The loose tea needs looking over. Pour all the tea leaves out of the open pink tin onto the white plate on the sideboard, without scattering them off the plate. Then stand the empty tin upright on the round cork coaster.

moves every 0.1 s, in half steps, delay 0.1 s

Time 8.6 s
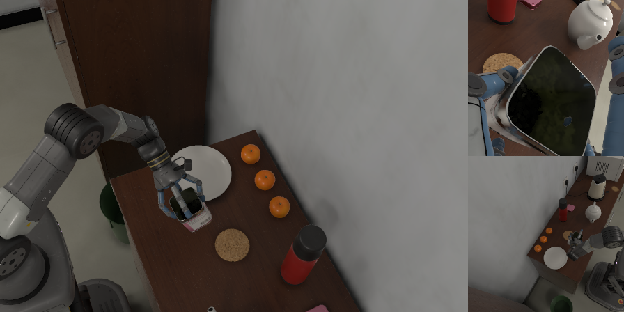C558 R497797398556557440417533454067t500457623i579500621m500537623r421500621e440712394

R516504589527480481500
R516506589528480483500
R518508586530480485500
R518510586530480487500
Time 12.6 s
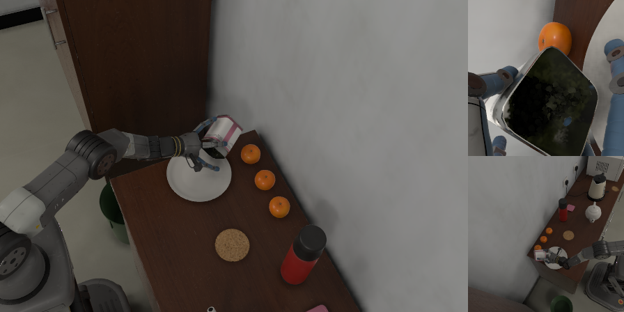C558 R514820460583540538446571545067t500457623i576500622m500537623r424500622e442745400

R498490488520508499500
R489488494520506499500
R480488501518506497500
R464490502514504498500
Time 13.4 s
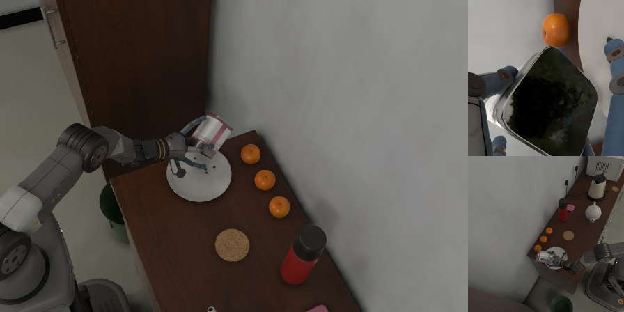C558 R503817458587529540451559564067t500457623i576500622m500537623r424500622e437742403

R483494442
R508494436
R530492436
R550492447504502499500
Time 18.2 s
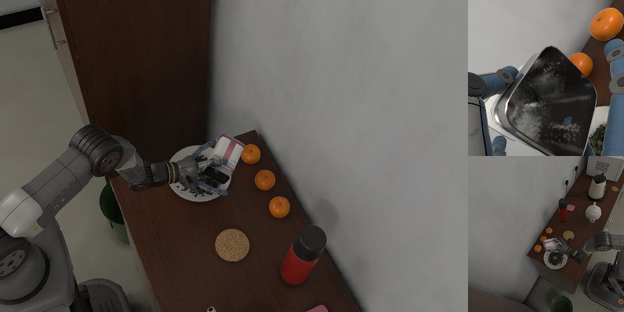C558 R517808430593523529474596505067t500457623i576500622m500537623r424500622e449729393

R513494441441492497500
R515494441441490497500
R515494441441488499500
R513494441443488499500
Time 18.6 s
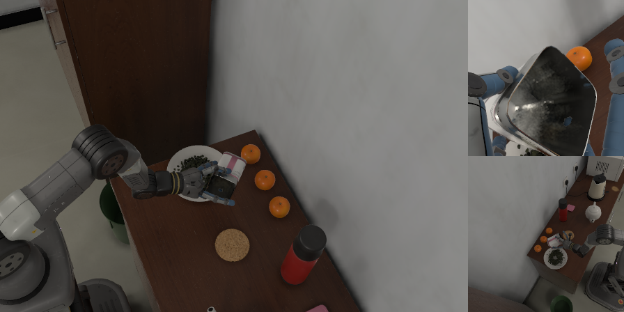C558 R520808419592532523477591465067t500457623i576500622m500537623r424500622e452724389

R513496441443486499500
R515498441443484501500
R514496439444482503500
R513498441444482505500
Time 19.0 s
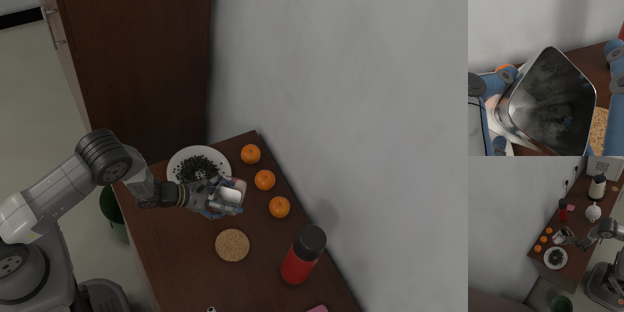C558 R523808407589542517483567428067t500457623i576500622m500537623r424500622e455718382

R513498443444480505500
R513500443446478507500
R512502447448478506500
R509504458456480505500
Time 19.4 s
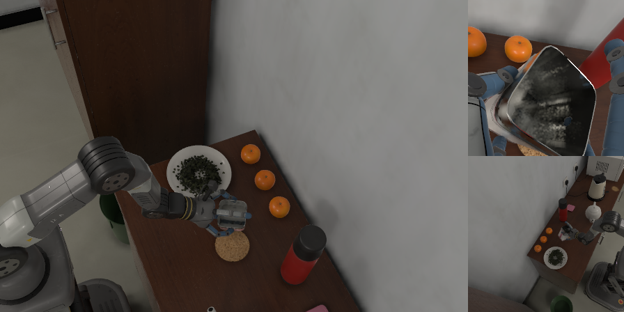C558 R526808394585551511494530405067t500457623i576500622m500537623r424500622e458714375

R507506466464482506500
R504510477474488504500
R503512483484492503500
hold
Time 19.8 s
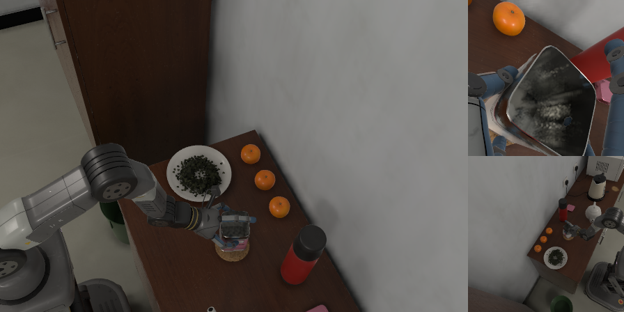C558 R528810387582557507506503400067t500457623i576500622m500537623r424500622e460713371

hold
hold
R498506500
R500516502
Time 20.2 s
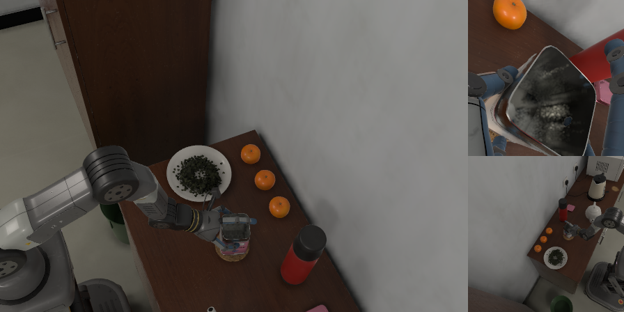C558 R529812386581558507508500400067t500457623i576500622m500537623r424500622e461714371

R500522500
R500522500
R500518498
R498510498
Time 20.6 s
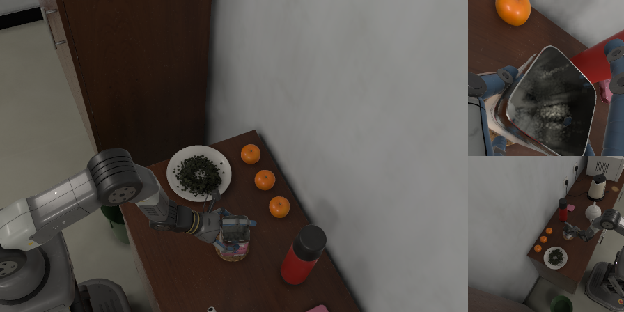C558 R529816386581558506508500400067t500457623i576500622m500537623r424500622e462718372

R498504498
R498502498500500500500
hold
hold
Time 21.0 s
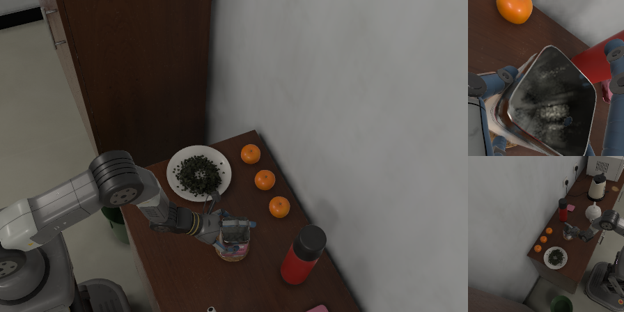C558 R529818386582557507508500400067t500457623i576500622m500537623r424500621e463720372

R498504498t500517497m500477493
Rt500499500m500499500
Rt500498500m500502500
Rt500496500m500503500
Rt500491500i506500497m500513500r494500497
Rt500481500i513500493m500524500r487500493
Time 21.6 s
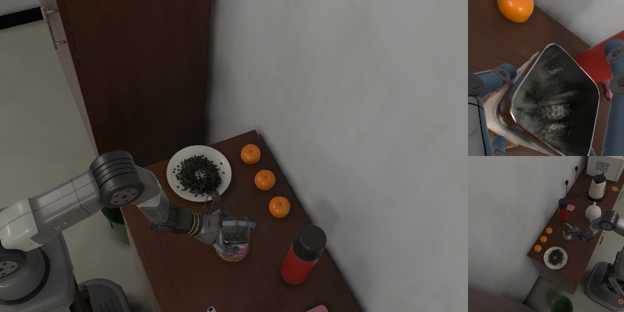C558 R529819387582558506508500400074t500453623i576500622m500540623r424500621e463720372

R491490497t500487500i514500492m500519500r486500492
R483482497t500495500i513500491m500511500r487500491
R473466496t500501500i509500493m500502500r491500493
R463452494i507500495r493500495
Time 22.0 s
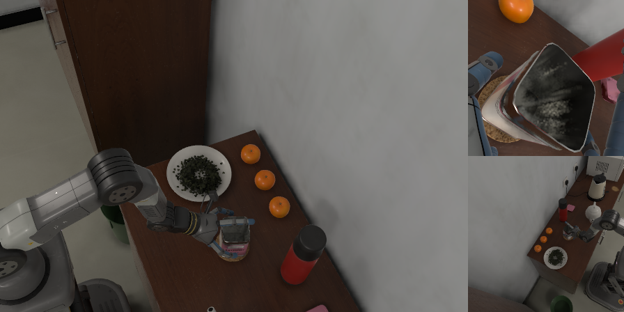C558 R526815386582558507508500400107t500440623i592500612m500560623r408500612e461716372

R452436494
R448424494
R450422494i501500499
R456430493
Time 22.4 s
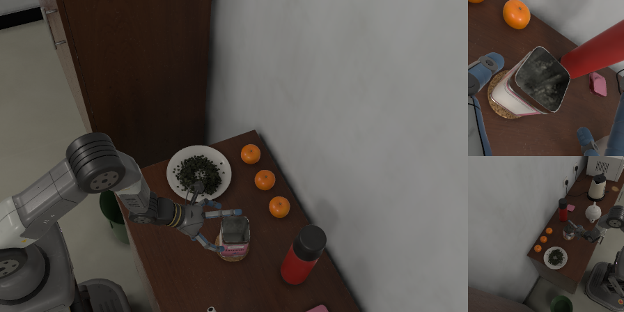C558 R515800385582557507508500400106t500440623i596500609m500560624r404500609e452701371

R467444495
R479460497
R489480498
hold
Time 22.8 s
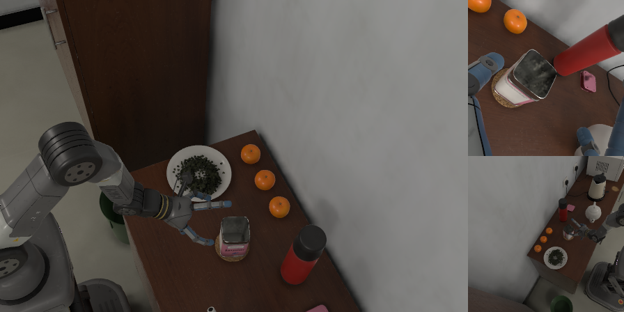C558 R510791385582557507508500400106t500440623i596500608m500560624r404500609e446693369

hold
hold
hold
hold
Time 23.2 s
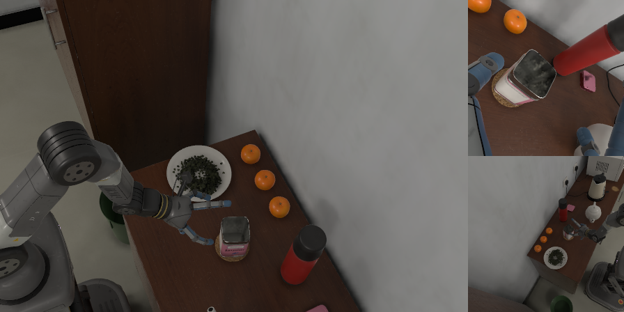C558 R510791385582558506508500400106t500440623i596500608m500560624r404500609e445693369

hold
hold
hold
